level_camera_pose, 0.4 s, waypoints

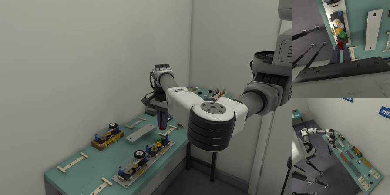R 49 434 735, 0 100 0, -77 0 63, 11. Base. Camera 1347, -2 39 92, 100 5 0
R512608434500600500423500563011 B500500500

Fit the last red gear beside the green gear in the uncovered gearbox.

R512610433499600500422499563000
